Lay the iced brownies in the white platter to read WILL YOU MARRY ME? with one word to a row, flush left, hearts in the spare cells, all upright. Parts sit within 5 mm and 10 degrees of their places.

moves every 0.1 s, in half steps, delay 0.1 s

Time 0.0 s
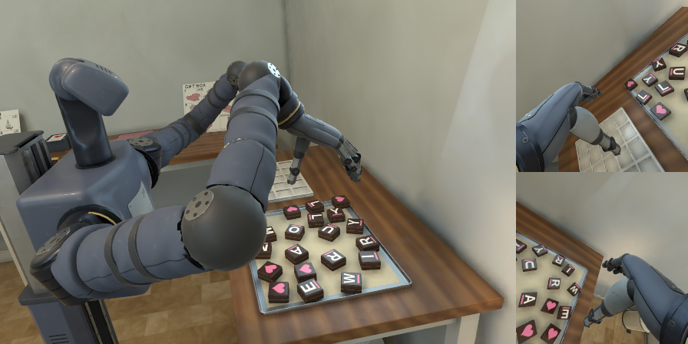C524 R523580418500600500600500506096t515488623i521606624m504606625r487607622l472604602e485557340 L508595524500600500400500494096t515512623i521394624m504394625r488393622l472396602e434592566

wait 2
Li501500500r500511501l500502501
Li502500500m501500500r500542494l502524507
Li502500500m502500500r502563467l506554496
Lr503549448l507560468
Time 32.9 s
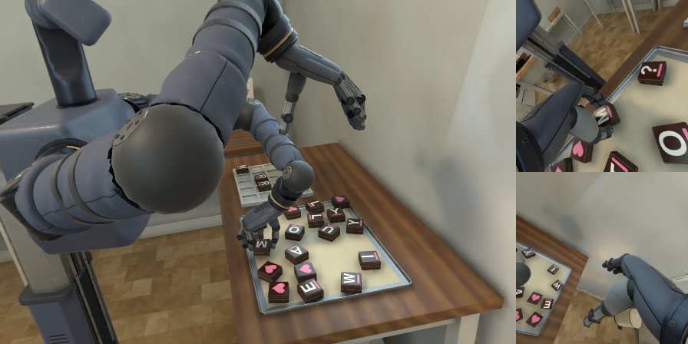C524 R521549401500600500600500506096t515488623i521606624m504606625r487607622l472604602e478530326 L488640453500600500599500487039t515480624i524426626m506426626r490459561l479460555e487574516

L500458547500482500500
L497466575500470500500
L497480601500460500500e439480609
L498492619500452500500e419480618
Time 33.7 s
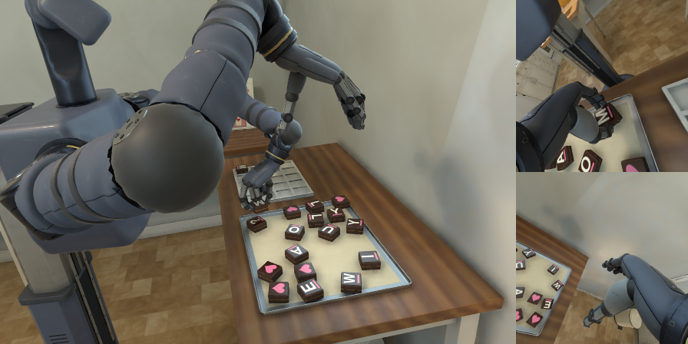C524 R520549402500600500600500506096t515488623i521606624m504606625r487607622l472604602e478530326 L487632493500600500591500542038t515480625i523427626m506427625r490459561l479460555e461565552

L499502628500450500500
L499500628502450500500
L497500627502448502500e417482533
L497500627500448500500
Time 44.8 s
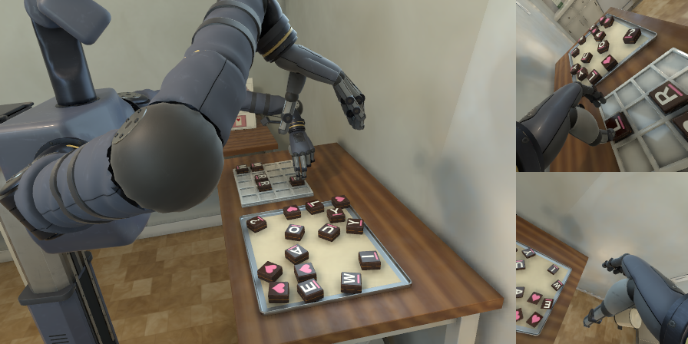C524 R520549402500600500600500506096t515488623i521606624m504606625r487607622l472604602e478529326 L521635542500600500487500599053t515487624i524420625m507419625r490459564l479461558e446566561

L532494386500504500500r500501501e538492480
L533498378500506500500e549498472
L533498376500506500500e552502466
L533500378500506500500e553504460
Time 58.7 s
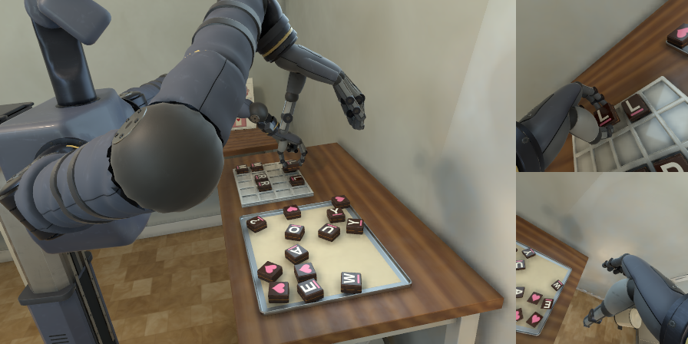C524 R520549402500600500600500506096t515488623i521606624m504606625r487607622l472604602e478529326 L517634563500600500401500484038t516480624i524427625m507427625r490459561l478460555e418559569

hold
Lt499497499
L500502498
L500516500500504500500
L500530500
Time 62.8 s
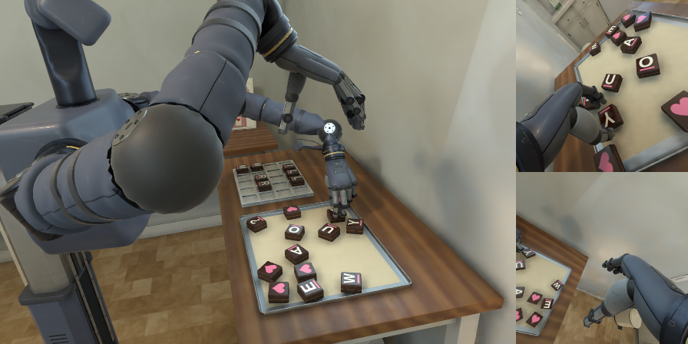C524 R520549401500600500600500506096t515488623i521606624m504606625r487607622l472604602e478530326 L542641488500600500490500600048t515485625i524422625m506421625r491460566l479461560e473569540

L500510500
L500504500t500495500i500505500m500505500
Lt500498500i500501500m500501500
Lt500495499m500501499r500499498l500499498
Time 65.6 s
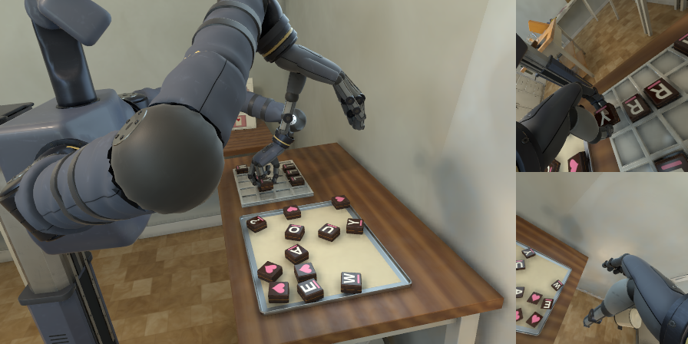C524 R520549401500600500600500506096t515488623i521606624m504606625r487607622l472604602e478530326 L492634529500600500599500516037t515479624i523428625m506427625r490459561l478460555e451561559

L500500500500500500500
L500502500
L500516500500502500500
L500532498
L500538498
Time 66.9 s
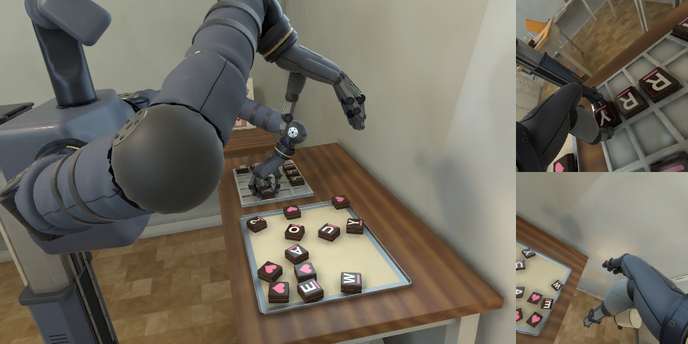C524 R520549401500600500600500506096t515488623i521606624m504606625r487607622l472604602e478530326 L493644529500600500599500515046t515484625i524423625m506423625r490459561l478460555e453565557

L500488500r500501503l501501503
L500478498500502500500r500501503l501501503
L497468493500506500500r500500502
L495464483500512500500t500503500i500497500m500497500r500500502
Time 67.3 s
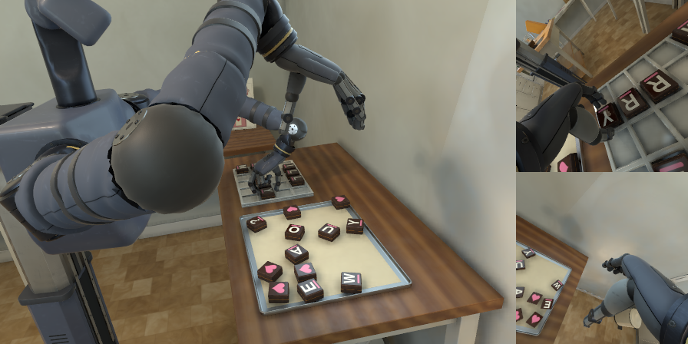C524 R520549401500600500600500506096t515488623i521606624m504606625r487607622l472604602e478530326 L493640529500600500599500514047t515484625i524422625m506422625r490460564l479461559e453564558

L491468460500528500500
L487474433500548500500e532482481
L483484410500564500500
L479496395500576500500
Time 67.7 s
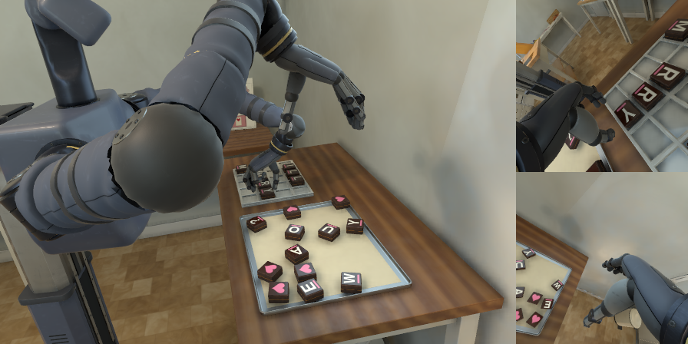C524 R520549402500600500600500506096t515488623i521606624m504606625r487607622l472604602e478530326 L490634518500600500599500486053t515487625i524420625m506419625r490460566l479461559e455561556

L476506388500580500500
L478510393500578500500e577494426
L479510409500566500500e570482425
L484510428500552500500e554490432
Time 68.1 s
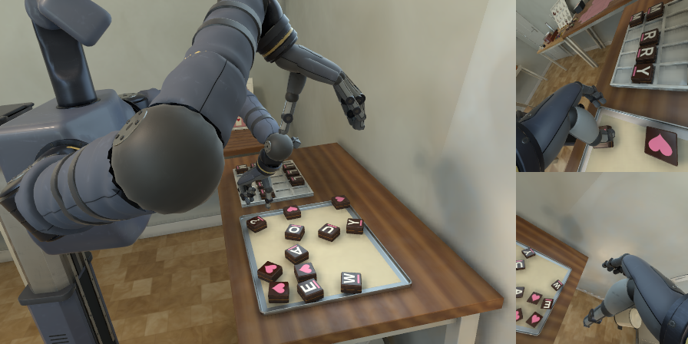C524 R520549401500600500600500506096t515488623i521606624m504606625r487607622l472604602e478530326 L486635495500600500575500433053t515487625i524420625m506419625r490460566l479461559e471561543

L490510454500534502500
L494508475500518502500
L498504489498508500500
L498500498
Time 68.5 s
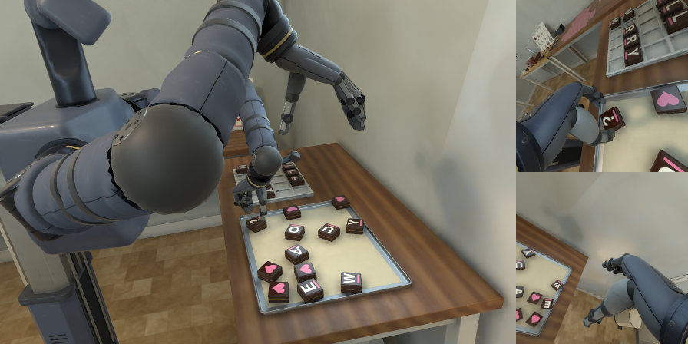C524 R520549401500600500600500506096t515488623i521606624m504606625r487607622l472604602e478530326 L484637485500600500557500418053t515487625i524420625m506419625r490460566l479461559e480560532

hold
hold
L500512500
L500526500t500497500i500503500m500503500
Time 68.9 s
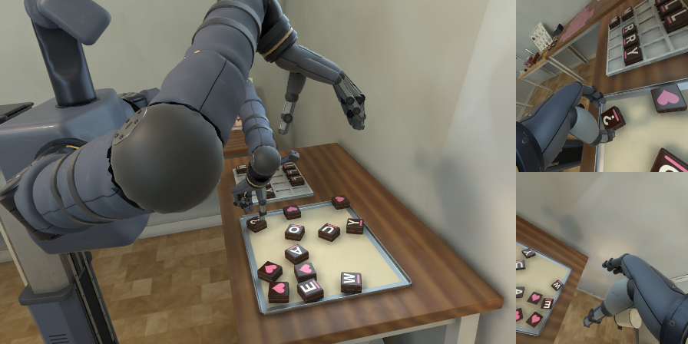C524 R520549401500600500600500506096t515488623i521606624m504606625r487607622l472604602e478530326 L484637485500600500557500418053t515487625i524420625m506419625r490460566l479461559e480560532

L500530500t500495500i500502500m500502500r500500499
L500526500t500496500i500503500m500503500r500500501
L500518500t500495500i500505500m500505500r500500501
L500510500t500496500
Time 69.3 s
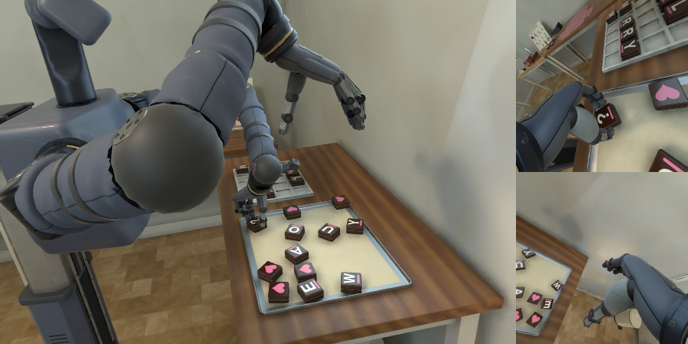C524 R520549401500600500600500506096t515488623i521606624m504606625r487607622l472604602e478530326 L484643485500600500557500418046t515483625i524422625m506422625r490460566l479461559e480564532

L498506500t500496500i500505500m500505500
Lt500498499i500501500m500501500r500500499
Lt500496499r500500497l500500498
L500502500t500494499i500502500m500502500
L500502500t500495500r500500497l501500497
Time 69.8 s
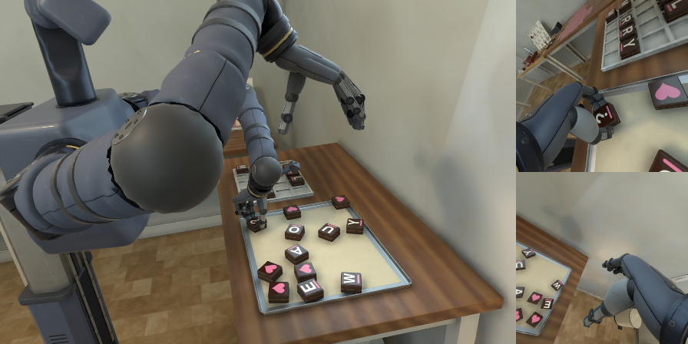C524 R520549401500600500600500506096t515488623i521606624m504606625r487607622l472604602e478530326 L484644485500600500557500418041t515481624i524425625m506425625r490460565l479461559e480565531

Ll501499498
Lm500502499r500499498l500499498
hold
L500500500
L500488500
L500474500
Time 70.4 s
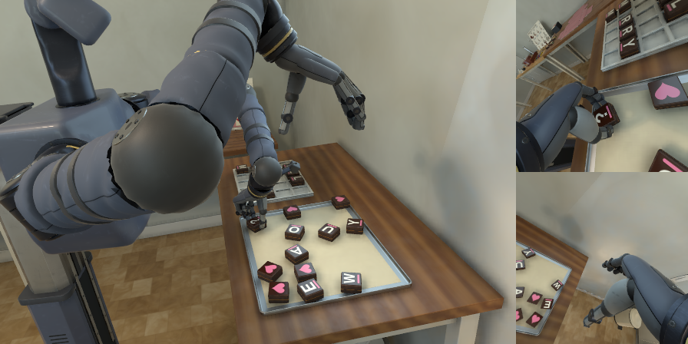C524 R520549401500600500600500506096t515488623i521606624m504606625r487607622l472604602e478530326 L484644485500600500557500418039t515480625i524426625m506426625r490459561l478460555e480565531

L499462504500496500500t500496500i499503500m500503500r500500499
L498456512502488500500
L495458528500470500500
L495466544500452500500t500495499e463478552
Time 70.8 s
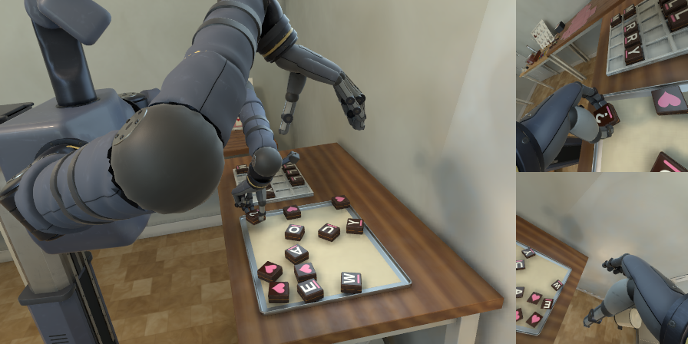C524 R520549401500600500600500506096t515488623i521606624m504606625r487607622l472604602e478530326 L484637486500600500561500421038t515480625i523427626m506427625r490459561l478460555e479561534

L492480561500436500500e446486566
L490492571500424500500e433496574
L489498575500418500500e423504574
L491498576500418500500e415504569
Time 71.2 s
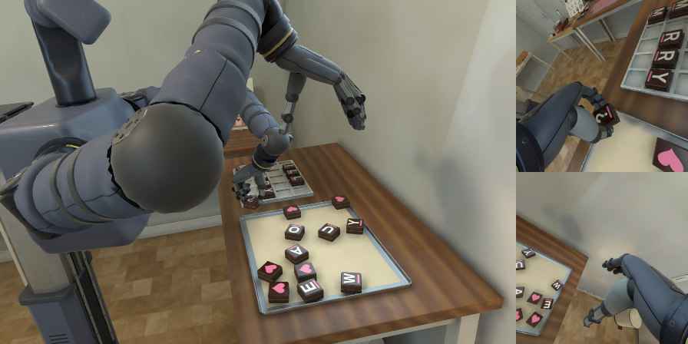C524 R520549401500600500600500506096t515488623i521606624m504606625r487607622l472604602e478529326 L482632499500600500590500456037t515479625i523427626m506427625r490459561l478460555e467558548

L492500574500418500500e414502563
L490500573500418500500e410500554
L489500575500418500500e407502547
L489500575500418500500e406502541
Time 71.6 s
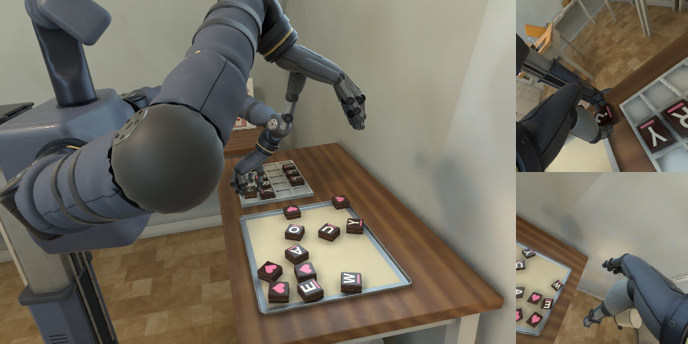C524 R521549401500600500600500506096t515488623i521606624m504606625r487607622l472604602e478530326 L480632515500600500598500518037t515479625i523427626m506427625r490459561l478460555e447559561

L489500575500418500500
L489500575500418500500
L489500575500420500500
L490502573500420500500
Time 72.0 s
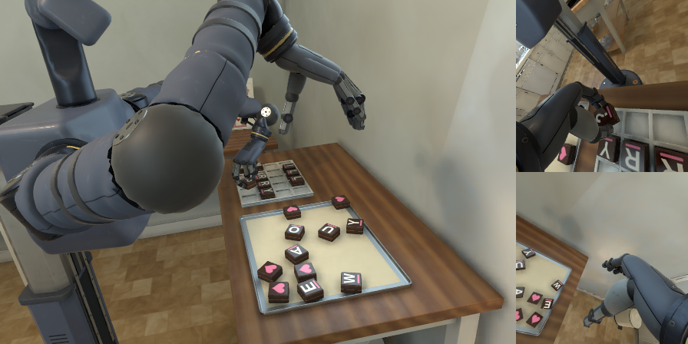C524 R520549401500600500600500506096t515488623i521606624m504606625r487607622l472604602e478530326 L477632532500600500568500573037t515479625i523427626m506427625r490459561l478460555e426559568

L490504573500420500500
L490504569500422500500
L492506559502434500500
L494506548502448498500
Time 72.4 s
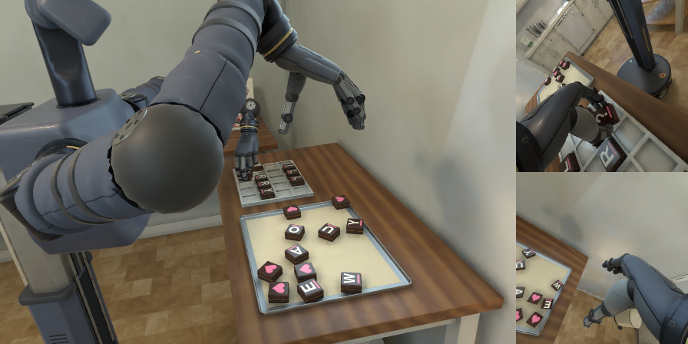C524 R520549401500600500600500506096t515488623i521606624m504606625r487607622l472604602e478530326 L475633548500600499513501599037t515479625i523427626m506427625r490459561l478460555e408560569

L497506530500466498500
L497504516500482500500
L499502506500492500500
hold
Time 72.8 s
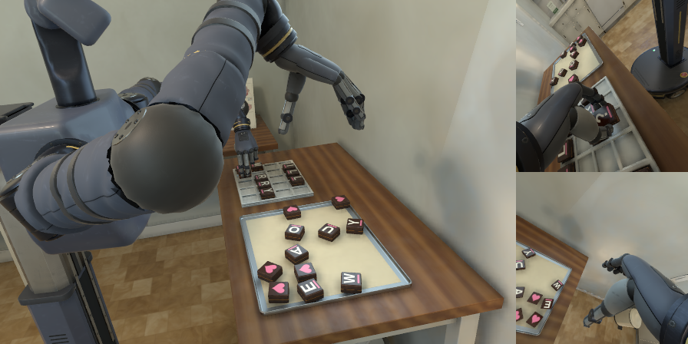C524 R520549401500600500600500506096t515488623i521606624m504606625r487607622l472604602e478530326 L473634555500600500485500599037t515479625i523427626m506427625r490459561l478460555e401560569

hold
hold
hold
L500516500
L500532500
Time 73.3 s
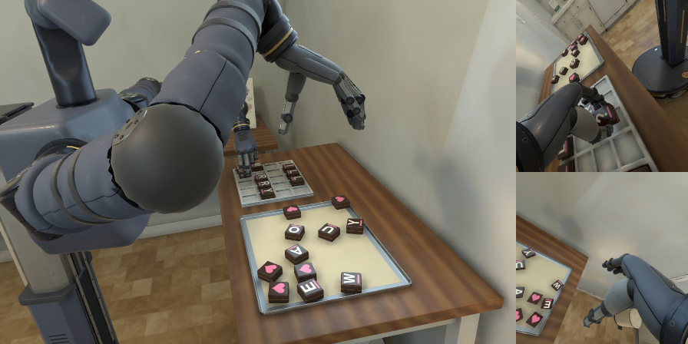C524 R520549401500600500600500506096t515488623i521606624m504606625r487607622l472604602e478530326 L474634556500600500484500599037t515479625i523427626m506427625r490459561l478460555e401560569

L500540500
L500538500t500497499i500502499
L500526500t500499500i500501500m500501500
L500512500t500501500i500499500m500499500
